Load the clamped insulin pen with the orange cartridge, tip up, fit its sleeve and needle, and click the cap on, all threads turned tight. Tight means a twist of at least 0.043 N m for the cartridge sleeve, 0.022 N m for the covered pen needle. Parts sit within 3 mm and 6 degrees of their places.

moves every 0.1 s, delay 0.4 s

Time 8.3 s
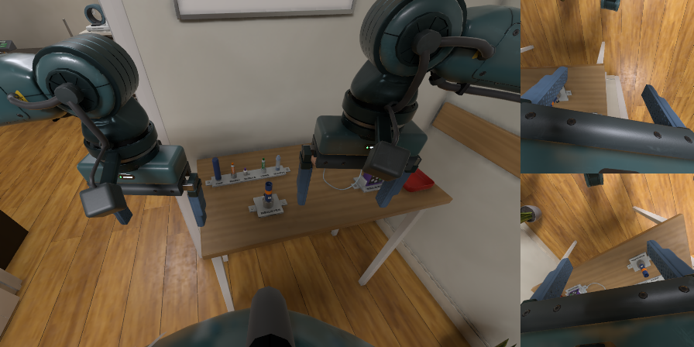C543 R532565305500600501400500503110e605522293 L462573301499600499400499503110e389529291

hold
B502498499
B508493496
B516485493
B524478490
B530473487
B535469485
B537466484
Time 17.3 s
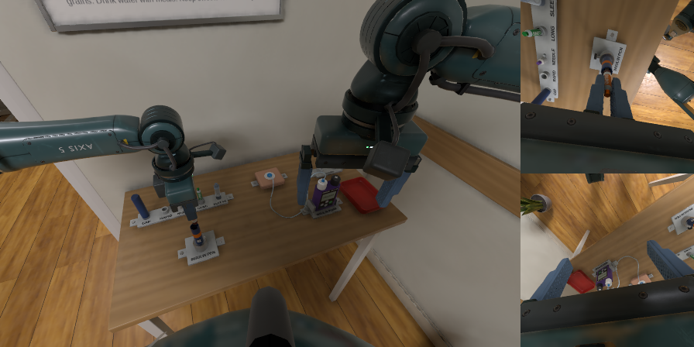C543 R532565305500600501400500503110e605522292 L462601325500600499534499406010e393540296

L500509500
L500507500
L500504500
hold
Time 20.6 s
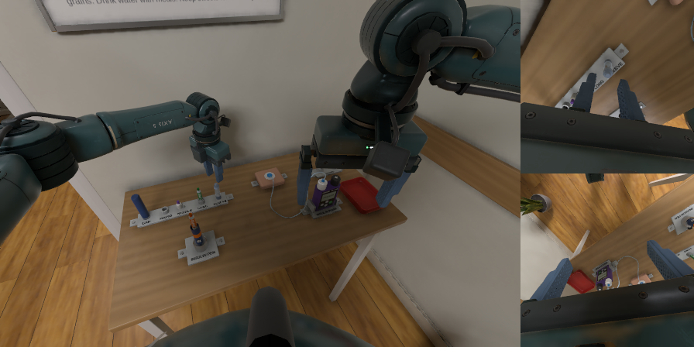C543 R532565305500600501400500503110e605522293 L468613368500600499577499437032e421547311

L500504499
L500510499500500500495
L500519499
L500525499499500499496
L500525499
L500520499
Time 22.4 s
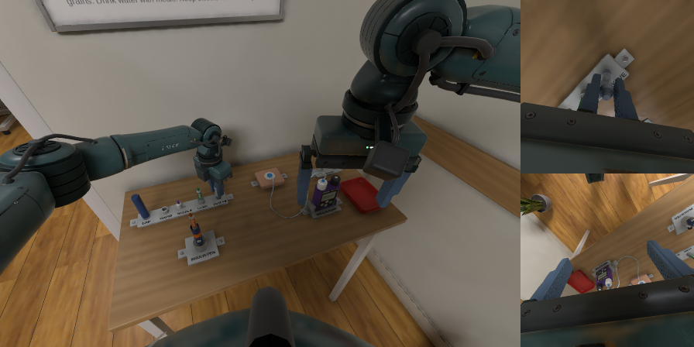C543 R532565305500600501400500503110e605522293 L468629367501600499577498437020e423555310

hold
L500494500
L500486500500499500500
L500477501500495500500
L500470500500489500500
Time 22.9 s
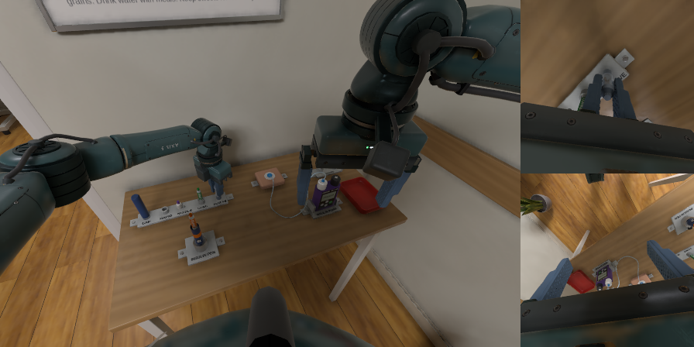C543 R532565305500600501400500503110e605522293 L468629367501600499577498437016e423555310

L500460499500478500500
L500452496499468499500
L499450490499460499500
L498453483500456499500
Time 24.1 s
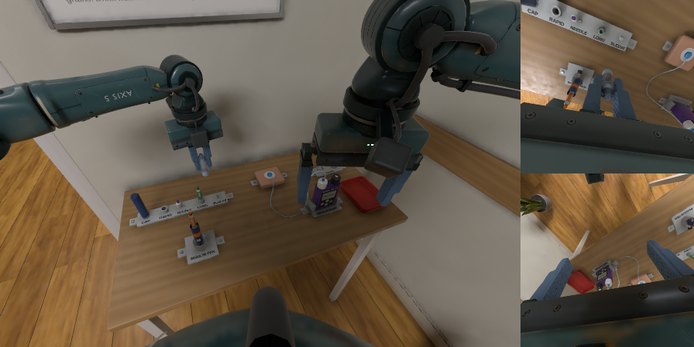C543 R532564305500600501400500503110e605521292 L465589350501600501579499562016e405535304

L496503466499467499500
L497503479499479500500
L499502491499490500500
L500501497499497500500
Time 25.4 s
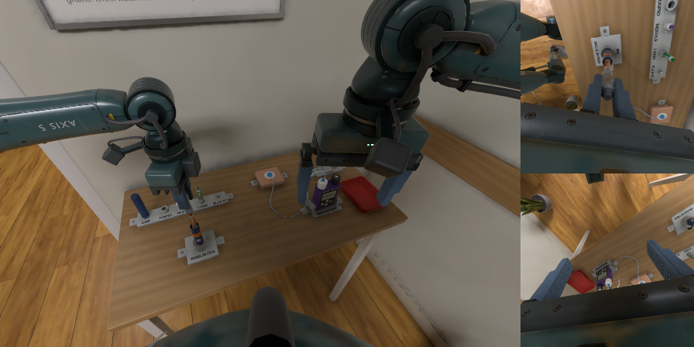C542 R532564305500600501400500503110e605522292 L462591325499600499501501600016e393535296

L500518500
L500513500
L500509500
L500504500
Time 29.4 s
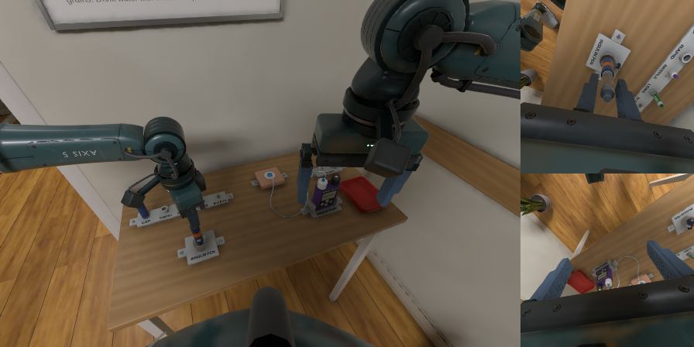C543 R532564305500600501400500503110e605521292 L462606325500600498445501583024e394539296

L500500500500447500500
L500500500500445500500
L499501500500445500500
L499500500500445500500
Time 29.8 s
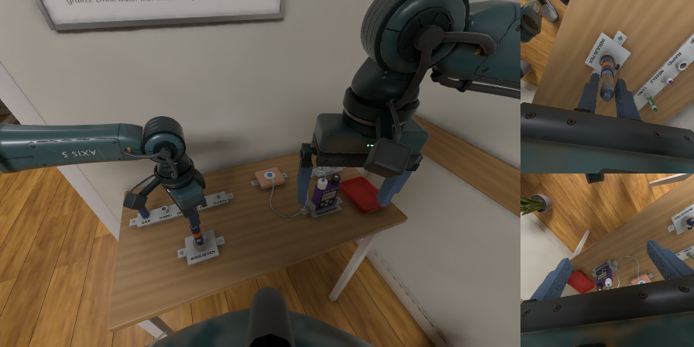C543 R532564305500600501400500503110e605521292 L462606325500600498422501563024e394539296

L500500500500445500500e498499499
L500500500500445500500
L500500500500445500500
Re500500499 L500500500500445500500e499500499
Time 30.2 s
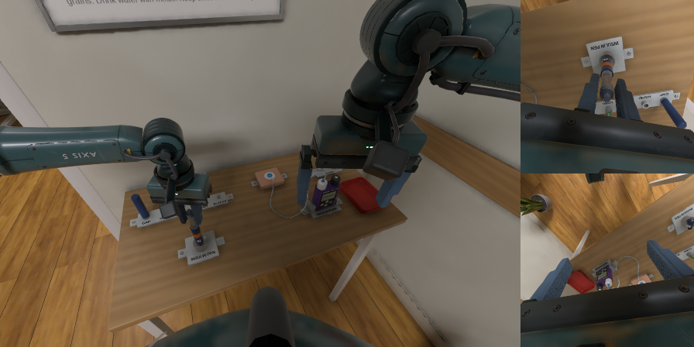C543 R532565305500600501400500503110e605521292 L462606325500600498400500497024e393539296

L500500499500445500500
L500500499500445500500
L500500500500445500500
L500500500500445500500e500500500
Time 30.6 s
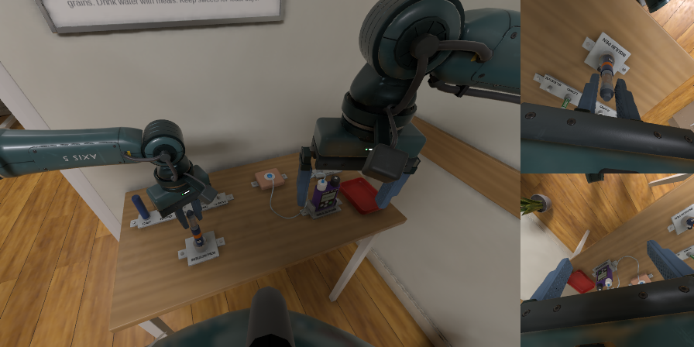C543 R532565305500600501400500503110e605522292 L462607325500600499434499425024e393540296

Re499504502 L500500500500445500500
L500500500500446500500
L500500500500446500500e499500500
L500500500500445500500
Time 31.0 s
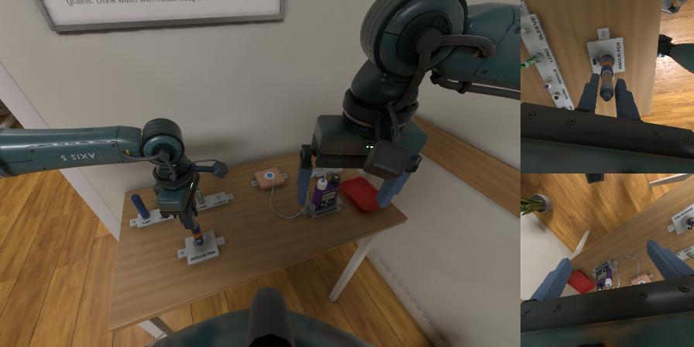C543 R532565305500600501400500503110e605521292 L462606324500600499519499402024e393540296

L501500499500445500500
L501501500500445500500e502500502
L500500500500445500500
L500499500500449500500
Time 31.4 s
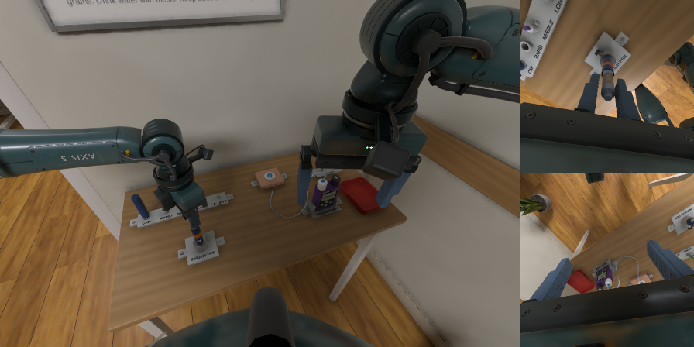C543 R532565305500600501400500503110e605522293 L462606324500600499578499437024e393541296

L500500500499467500500
hold
L500500500500498500500
L500500500500500500495
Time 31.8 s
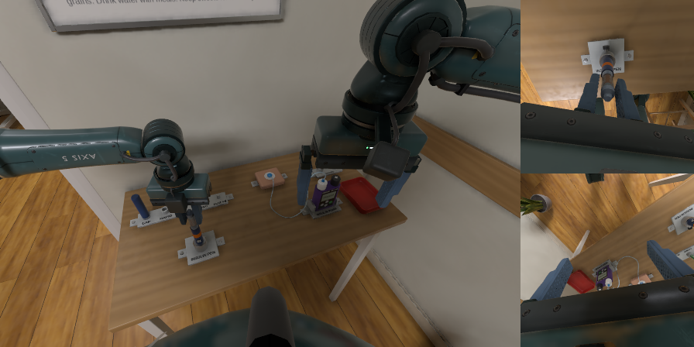C543 R532565305500600501400500503110e605522293 L462606324500600499599500512024e393541296

L500500500
L500500500500501500495
L500500500500501500495
L500500500500500500495
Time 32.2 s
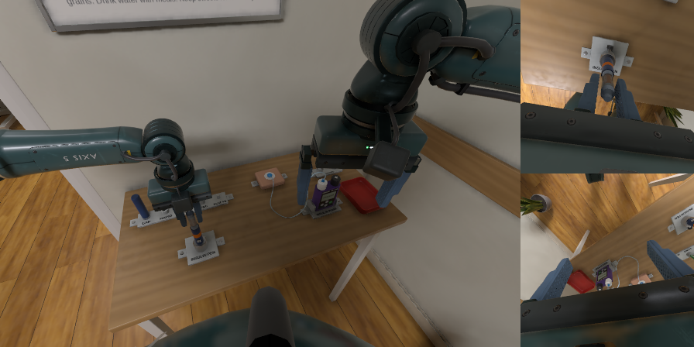C543 R532565305500600501400500503110e605522293 L462606324500600499595500532024e393541296

hold
L500500500500504500500
L500500500500523500500
L500500500500543500500
L500500500500552500500e499496501
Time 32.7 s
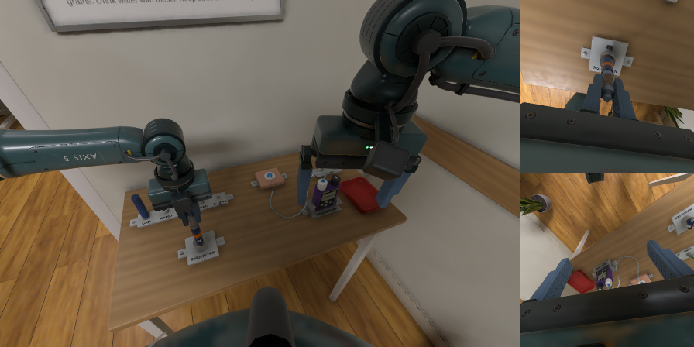C543 R532565305500600501400500503110e605522293 L462606325500600499595500531016e393541296

L500500500500554500500
L500500500501555500500
L500500500500555500500
L500500500500555500500
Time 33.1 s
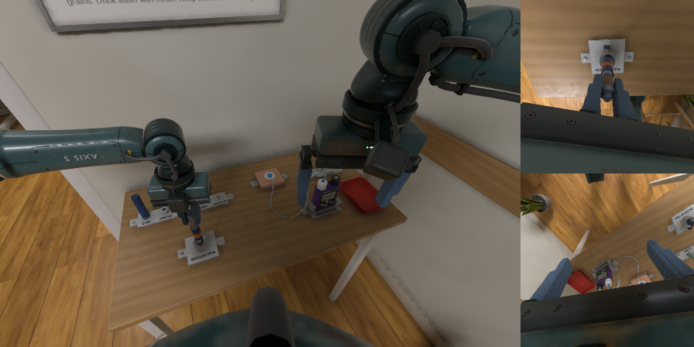C543 R532565305500600501400500503110e605522293 L462606325500600498600500500016e393541296

L500500500500555500500e499498500
L500500500500555500500
L500500499500555500500
L500500499500555500500e499498500
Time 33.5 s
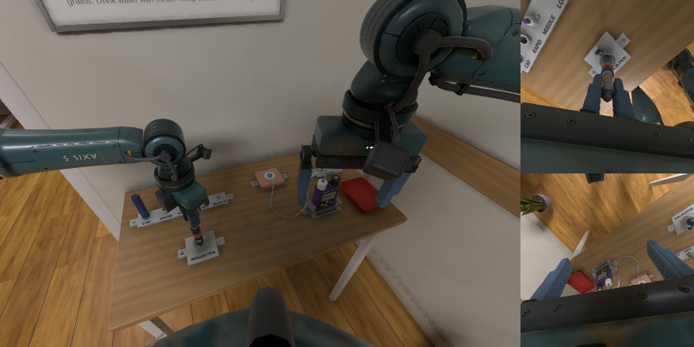C543 R532565305500600501400500503110e605522293 L462606325500600499569499428016e393541296

L500500499500555500500
L500500499500555500500
L500500499500555500500
Re500500499 L500500499500555500500e500497500
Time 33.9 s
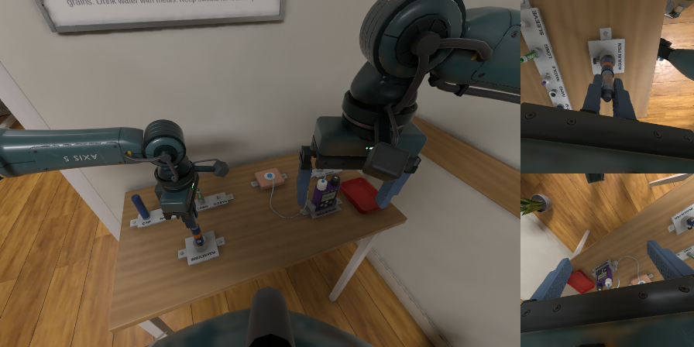C543 R532565305500600501400500503110e605522293 L462607325500600499495499400016e393541296

L500500499500555500500
L500500499500555500500
L500500499500555500500
L500500499500555500500
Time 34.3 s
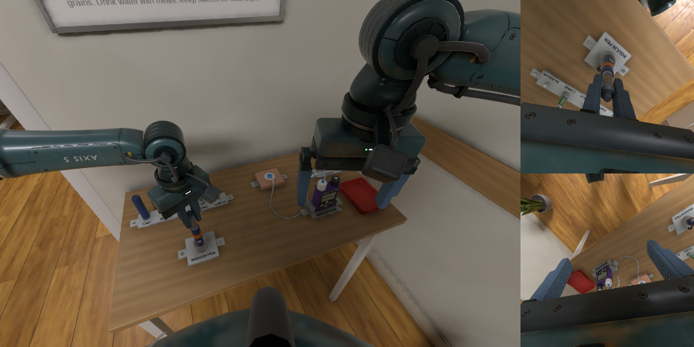C543 R532565305500600501400500503110e605522292 L462607325500600499418500443016e393540296

L500500499500555500500e500498500
L500500499500555500500
L500500500500551500500
L500500500500533500500
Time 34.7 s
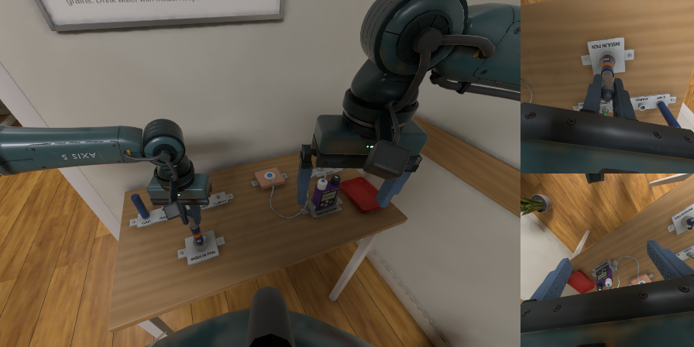C543 R532565305500600501400500503110e605522292 L462606325500600499400500510016e393539296

hold
hold
hold
L501500500500501500513
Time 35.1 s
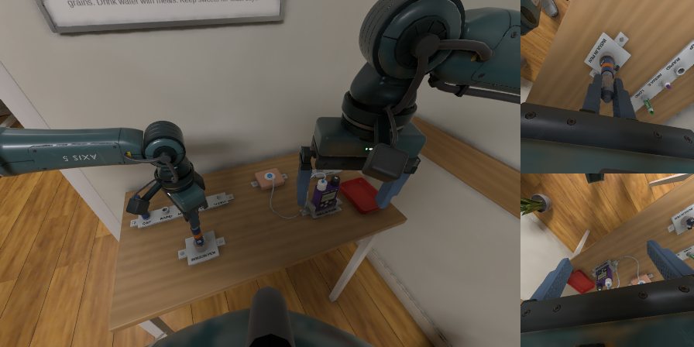C542 R532565305500600501400500503110e605522293 L462607325500600499437501577016e393540296

hold
L500500500500500500500
hold
hold
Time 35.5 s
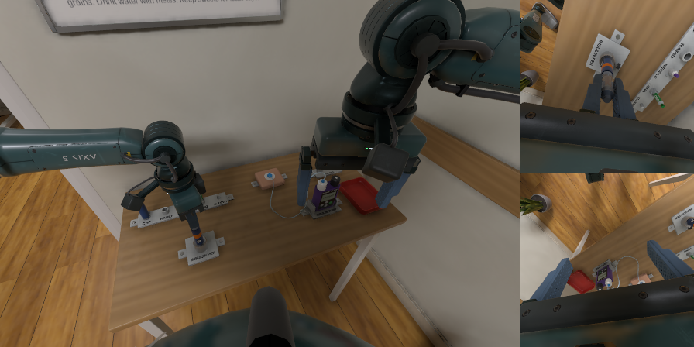C543 R532565305500600501400500503110e605522292 L462607324500600499445501584016e393540296

hold
L500493500500491500500
L500485500500481500500
L499474502500467500503e499486498
L498469504500455499500e498484497
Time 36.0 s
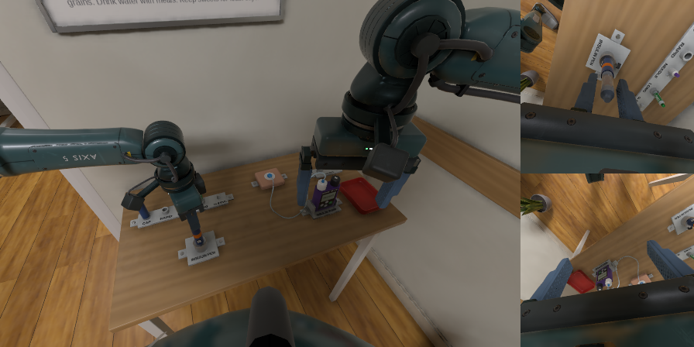C543 R532565305500600501400500503110e605522292 L462607324500600499446501584029e393540296

L495474509500450499500e498488497
L491484514500449499500e498491497
L486495519500448500500
L484501523500447500500
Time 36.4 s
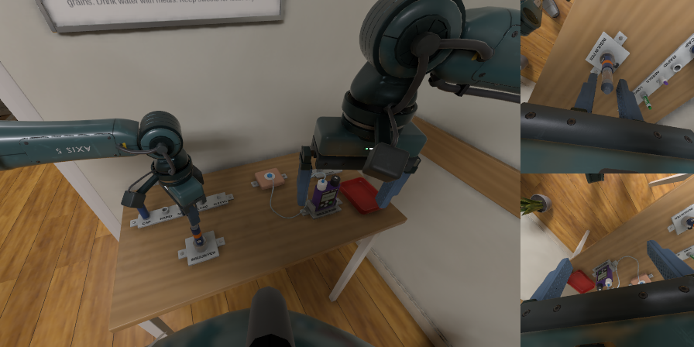C543 R532565305500600501400500503110e605521292 L462598325500600499420501559032e393534295

L482505525500447500500
L481506526500447500500
L481506527500447500500
L482507526500447500500e503501503
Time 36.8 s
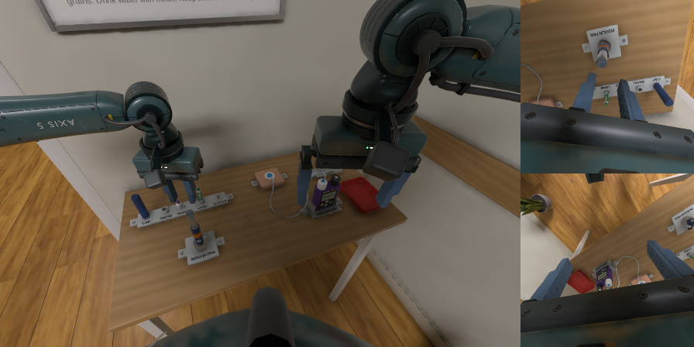C543 R532565305500600501400500503110e605522292 L458593330501600500400501497032e392532294

L483507525501447500500e504498503
L483507524501447500500
L485509522500447500500
L487513519500451500500
